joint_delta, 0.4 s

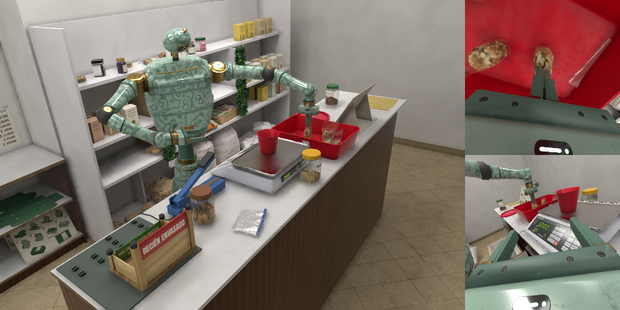R joints 76 44 -113 107 31 33 16, 388 -2 207, 10 99 -4, 100 -10 1, 100. L joints 63 78 -75 57 120 -91 -50, 358 677 116, 0 0 -100, -81 -58 0, 2. Torso joints 529. Base. Camera 2082 -474 942, -84 32 -44, 38 92 -5

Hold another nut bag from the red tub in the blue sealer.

R500501500500500500500500 L539520520528507427543499
